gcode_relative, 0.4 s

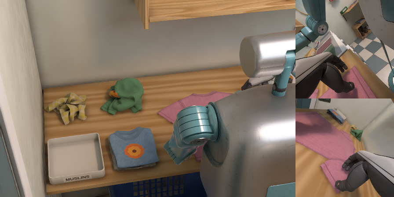R 528 -193 37, 0 0 -100, 27 96 0, 44, tips 15 17 124, 21 76 125, 4 76 125. L 275 -120 35, 0 0 -100, 0 100 0, 44, tips 15 -17 124, 21 -76 125, 4 -77 125. Base. Camera -805 561 1234, 75 -16 -64, -20 -98 1

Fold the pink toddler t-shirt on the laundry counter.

T1 G91 G1 X6.0 Y3.1 Z-12.3 A-0.2 B0.1 C-2.7 S44.0
T2 G91 G1 X-3.0 Y2.0 Z-11.6 A0.0 B0.0 C0.0 S44.2
